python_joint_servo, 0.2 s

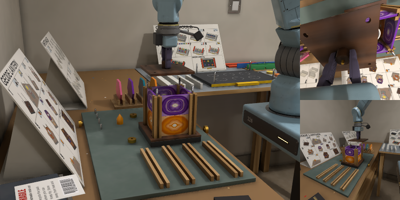R joints -17 20 -28 113 -4 59 -33, 492 -44 220, 0 0 -100, 0 100 0, 27. Torso joints 530. Base. Camera 806 905 406, -25 -92 -29, -97 26 0
arm.servo_j([-0.294, 0.350, -0.493, 1.964, -0.065, 1.023, -0.580])
arm.gripper.move(0.027)
torso.move(0.530)
base.move(0.000, 0.000, 0.000)

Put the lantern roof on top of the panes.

arm.servo_j([-0.392, 0.364, -0.465, 1.931, -0.073, 1.043, -0.456])
arm.gripper.move(0.000)
